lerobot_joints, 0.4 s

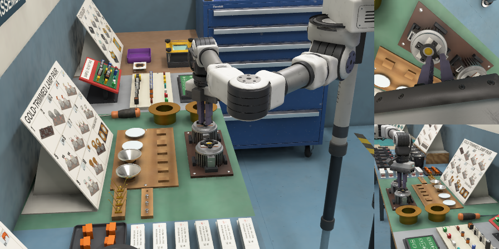R joints -45 90 89 133 89 90 -135, 565 -131 90, 0 0 -100, -73 68 0, 14. Torso joints 587. Base. Camera 766 1242 741, -10 -90 -43, -99 12 -2
{"j1.pos": -44.8, "j2.pos": 90.0, "j3.pos": 89.0, "j4.pos": 133.2, "j5.pos": 89.1, "j6.pos": 90.5, "j7.pos": -135.2, "grip.pos": 13, "t1.pos": 587.1, "forward.pos": 0.0, "left.pos": 0.0, "turn_left.pos": 0.0}

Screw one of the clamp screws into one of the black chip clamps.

{"j1.pos": -44.9, "j2.pos": 90.0, "j3.pos": 89.0, "j4.pos": 133.4, "j5.pos": 89.3, "j6.pos": 90.4, "j7.pos": -166.9, "grip.pos": 0, "t1.pos": 586.2, "forward.pos": -0.1, "left.pos": 0.0, "turn_left.pos": 0.0}
